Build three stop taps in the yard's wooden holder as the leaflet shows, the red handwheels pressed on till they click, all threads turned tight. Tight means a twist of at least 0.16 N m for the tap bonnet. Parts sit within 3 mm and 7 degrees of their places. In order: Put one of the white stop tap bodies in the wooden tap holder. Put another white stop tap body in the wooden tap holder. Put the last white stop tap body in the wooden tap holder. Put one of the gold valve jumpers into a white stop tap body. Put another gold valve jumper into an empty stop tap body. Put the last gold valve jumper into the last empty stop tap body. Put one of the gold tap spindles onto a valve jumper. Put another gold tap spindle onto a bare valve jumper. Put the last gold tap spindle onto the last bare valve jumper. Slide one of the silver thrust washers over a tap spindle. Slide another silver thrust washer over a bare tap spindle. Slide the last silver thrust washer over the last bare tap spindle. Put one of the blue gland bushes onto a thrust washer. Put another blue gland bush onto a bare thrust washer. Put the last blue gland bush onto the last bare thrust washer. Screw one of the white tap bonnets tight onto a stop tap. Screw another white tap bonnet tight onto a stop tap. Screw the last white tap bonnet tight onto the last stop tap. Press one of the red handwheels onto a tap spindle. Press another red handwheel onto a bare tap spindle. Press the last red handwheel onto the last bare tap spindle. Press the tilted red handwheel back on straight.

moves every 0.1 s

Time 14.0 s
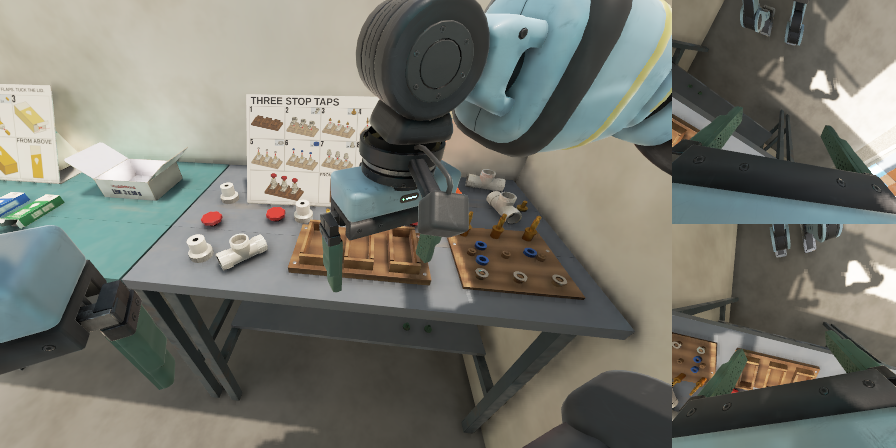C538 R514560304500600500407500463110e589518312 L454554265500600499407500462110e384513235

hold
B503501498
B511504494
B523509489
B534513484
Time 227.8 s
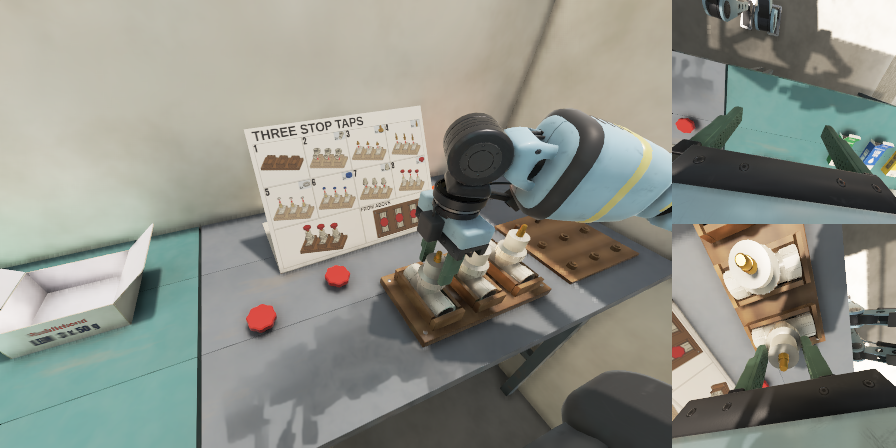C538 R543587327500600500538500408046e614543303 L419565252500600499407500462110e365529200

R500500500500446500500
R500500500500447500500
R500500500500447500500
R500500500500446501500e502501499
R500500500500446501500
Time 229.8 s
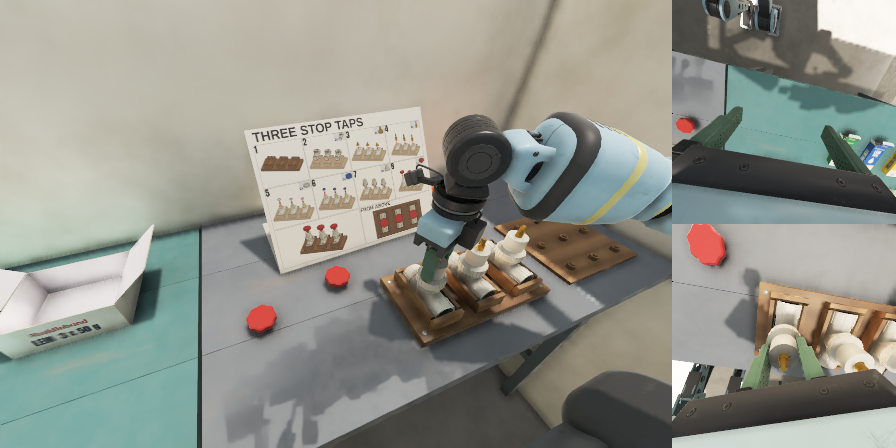C538 R543588328500600499572500569035e614544304 L419566252500600499407500462110e365530200

R500500500500551500500
R500500500500553500500
R500500500500553500500e500499500
R500500500500554500500
R500500500500554500500
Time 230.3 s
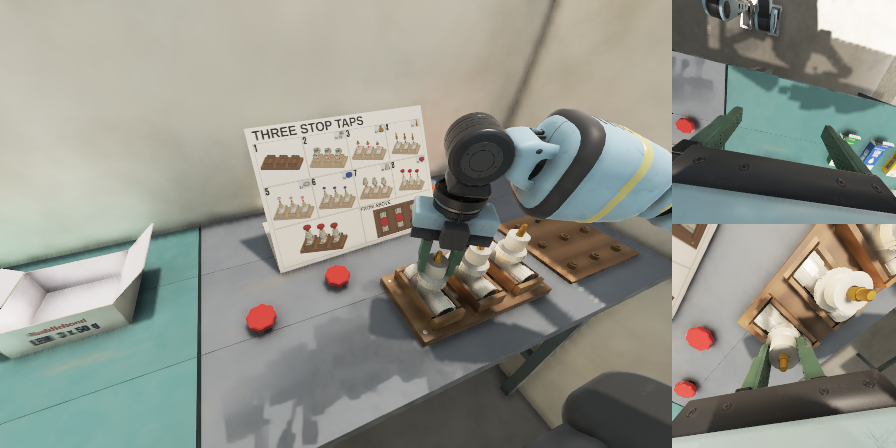C538 R543587327500600500595500469035e614543303 L419565252500600499407500462110e365529200

R500500500500554500500e499496500
R499500500500554500500
R499500500500554500500
R500500500500553500500
R500500500500554500500
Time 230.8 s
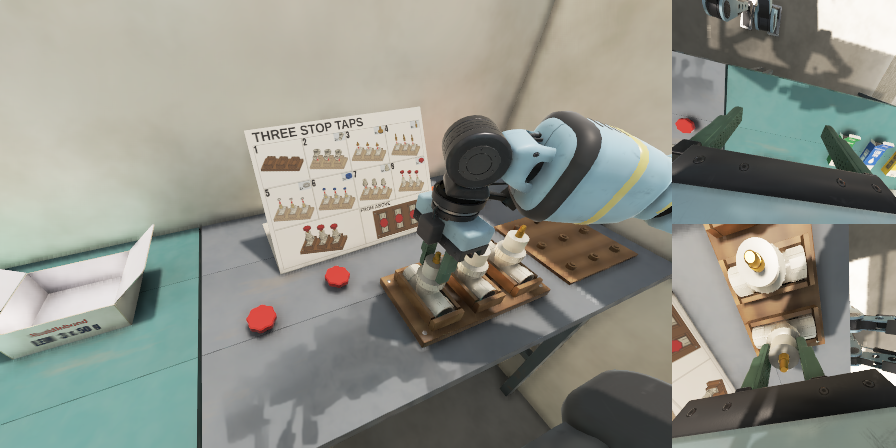C538 R543588328500600500525500403035e614543304 L419566252500600499407500462110e365530200

R500500500500554501500e501496499
R500500500500554500500
R500500500500554500500
R500500500500554500500
R500500500500554501500
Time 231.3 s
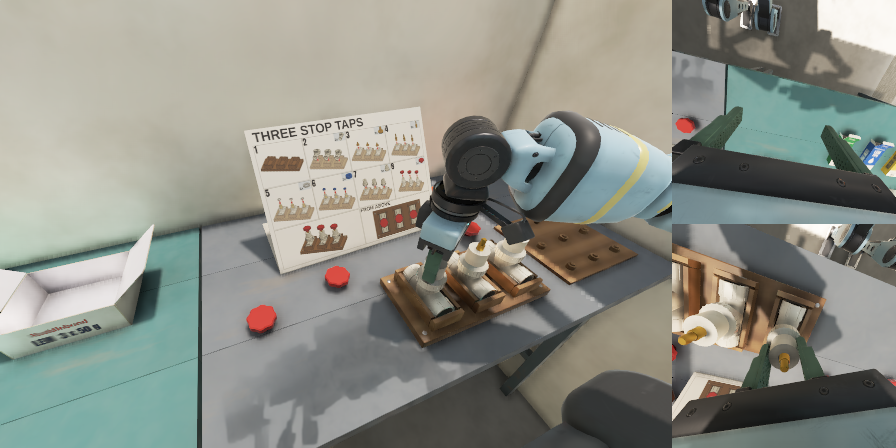C538 R543588328501600500432500427035e614543304 L419566252500600499407500462110e365530200

R500500500500553501500e501496499
R500500500500554500500
R500500500500554500500
R500500500500554500500
R500500500500554500500
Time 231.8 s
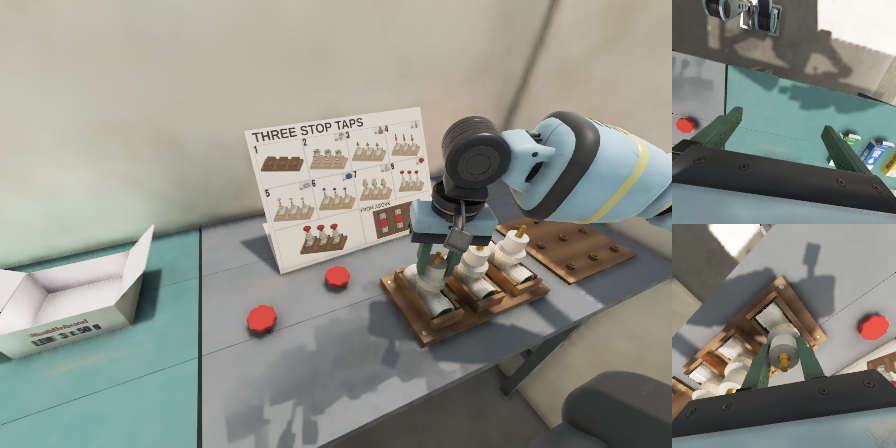C538 R543588328501600500402501518035e614542304 L419566252500600499407500462110e365530200

R500500500500553500500e500496500
R500500500500554500500
R500499500500554500500
R500499500500553500500
R500500500500553500500
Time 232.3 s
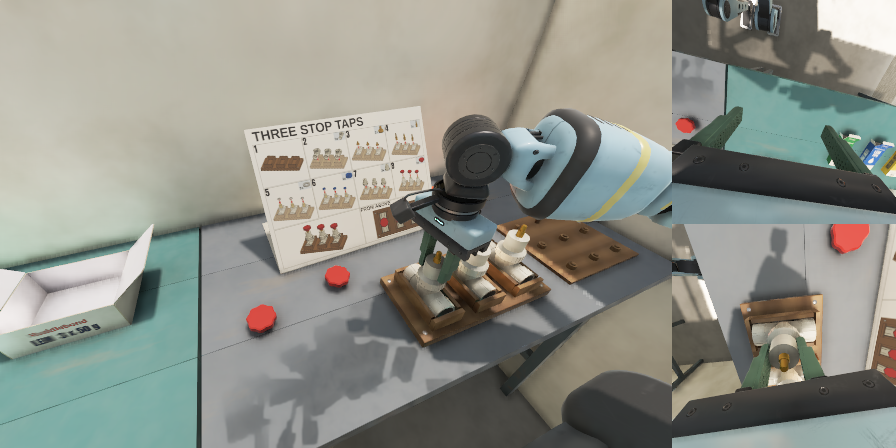C538 R543588328500600499462501593035e614541303 L419565252500600499407500462110e365530200

R500500500500550500500e502498499
R500499500500531500500
R500499500500511500500
R500499500500502500500
hold
hold
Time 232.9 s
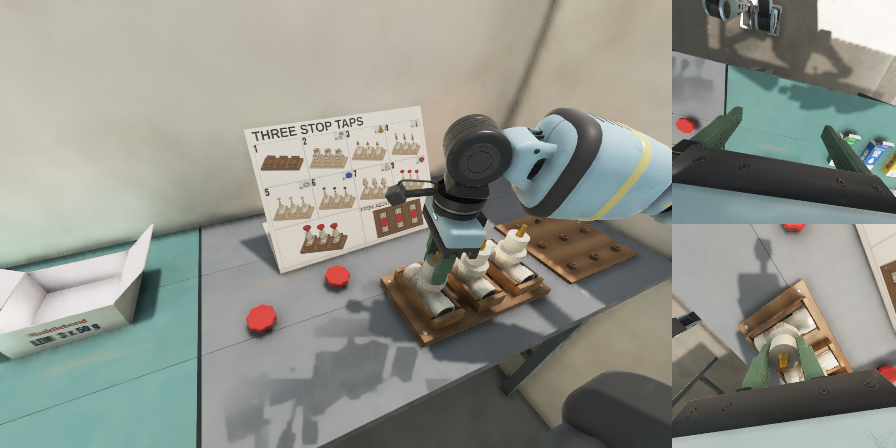C538 R543588328500600499499501600035e614541303 L419565252500600499407500462110e365529200

hold
hold
hold
R500499499
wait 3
R499499500500500500511
hold
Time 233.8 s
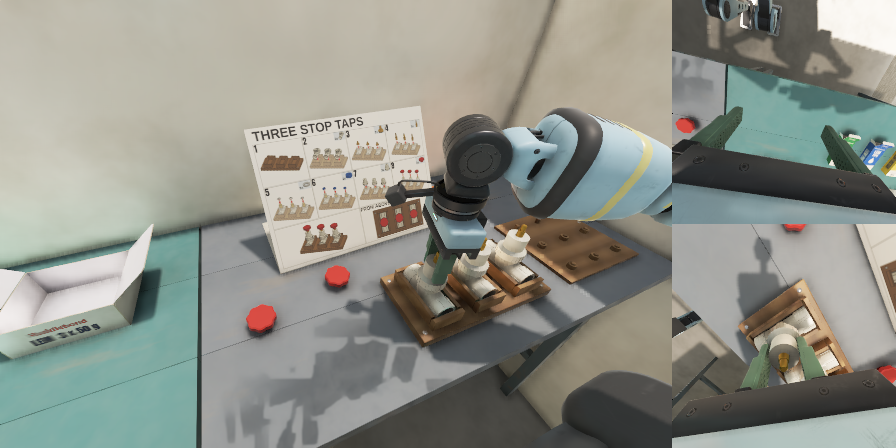C538 R542588327500600499499501600043e614541303 L419565252500600499407500462110e365530200

R500499500
hold
R500500500500488500500
R500500500500467500500
R500500500500452500500e500498500
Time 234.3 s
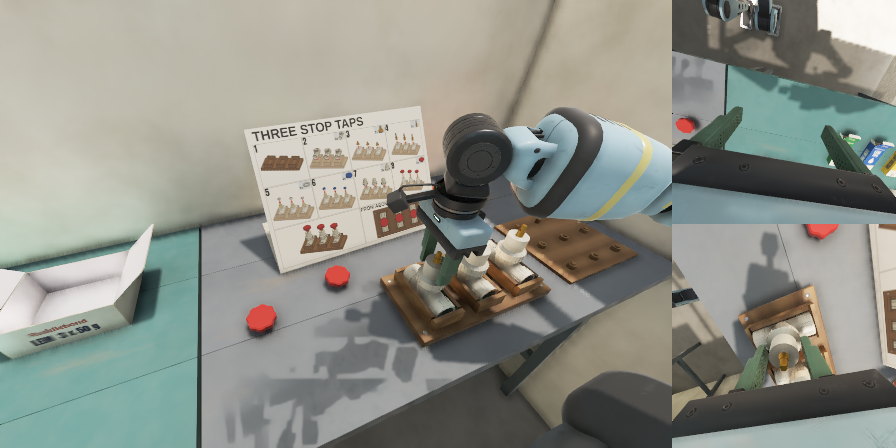C538 R542587327500600499468501595046e614541303 L419565252500600499407500462110e365530200

R500500500500447500500
R500500500500447500500
R500501500500446500500
R500500500500446500500
R500500500500446500500e500498500
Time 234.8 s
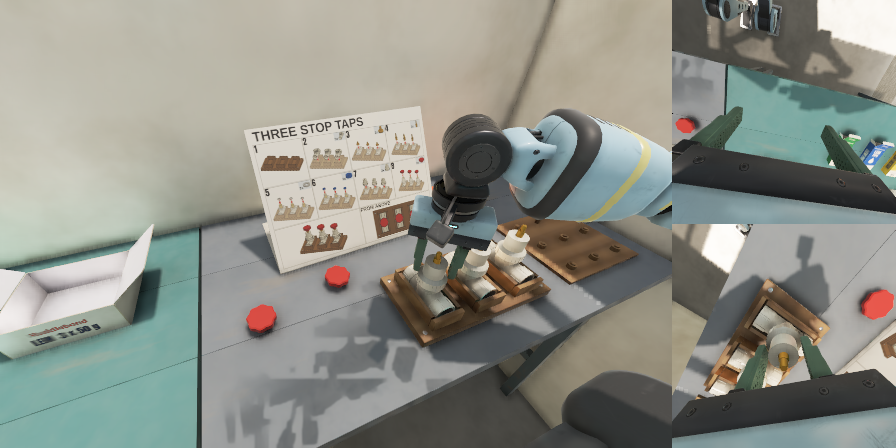C538 R542588327500600499403501524046e614542304 L419565252500600499407500462110e365530200

R500500500500447500500
R500500500500447500500
R500500500500447500500
R500500500500446500500
R500500500500446500500e500498500
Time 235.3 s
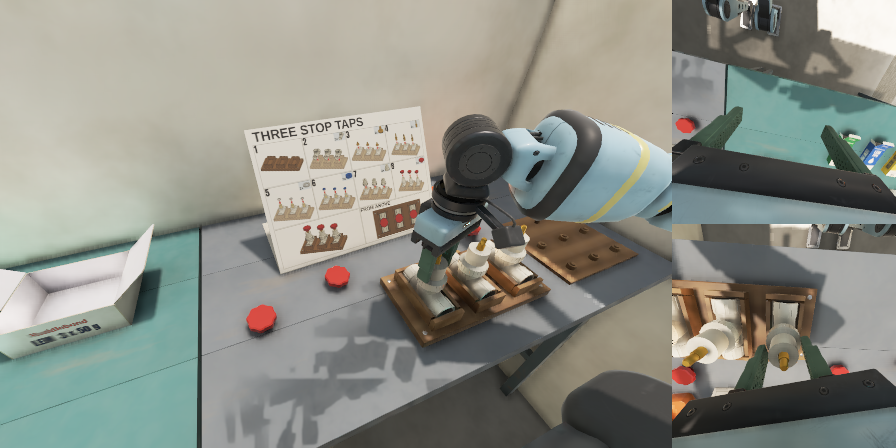C538 R542588327500600500428500431046e614543304 L419566252500600499407500462110e365530200

R500500500500447500500
R500500500500447500500
R500500500500446500500
R500500500500447500500
R500500500500447500500e502498499
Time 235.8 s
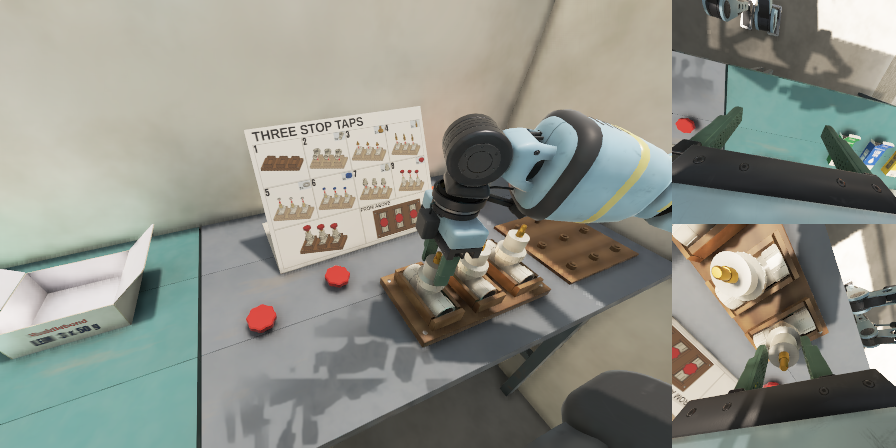C538 R542588327500600499518499402046e614543304 L419565252500600499407500462110e365530200

R500500500500447500500
R500500500501446501500
R500501500500446500500
R500500500500447500500
R500500500500446500500e500498500
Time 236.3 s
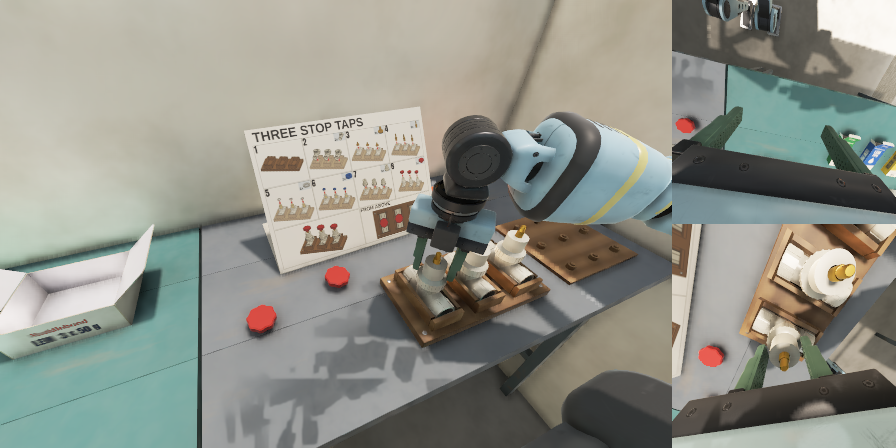C538 R542588327500600499593500463046e614544304 L419566252500600499407500462110e365530200

R500500500500447500500
R500499500500447500500
R500500500500447500500
R500500500500446501500
R500500500500446501500e502500499
